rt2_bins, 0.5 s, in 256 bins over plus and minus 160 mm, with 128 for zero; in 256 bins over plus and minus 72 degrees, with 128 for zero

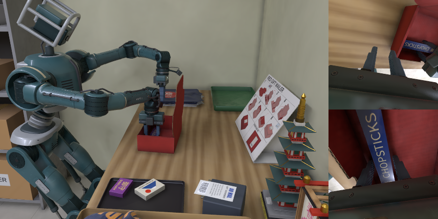R 501 -15 18, 0 0 -100, 100 -2 0, 44. L 512 188 143, 1 -15 -99, 2 -99 15, 28. Base. Camera 785 -1233 617, -17 92 -35, 98 18 -1

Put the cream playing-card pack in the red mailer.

0 128 128 154 128 128 128 149 128 128 128 128 128 128 190 128 128 128
